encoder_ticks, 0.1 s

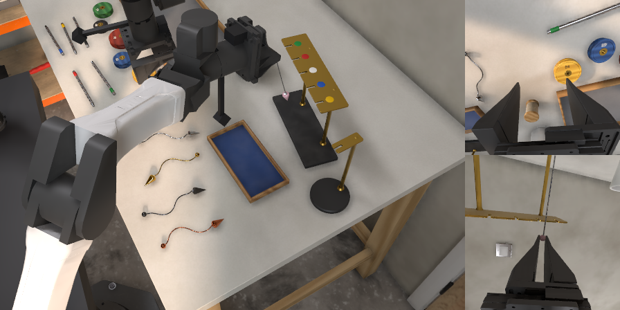R joints 40 50 65 -15 117 1, 633 81 201, 96 22 -15, -23 97 -6, 9. L joints 1 24 97 57 92 -3, 396 300 82, 5 3 -100, 6 100 3, 75. Camera 318 -488 804, 21 54 -82, 91 -40 -3
2504,2613,2787,1882,3380,2060,9,2062,2321,3147,2694,3093,2019,75

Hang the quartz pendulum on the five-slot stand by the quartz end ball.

2505,2617,2778,1882,3383,2059,5,2062,2321,3147,2694,3093,2019,75
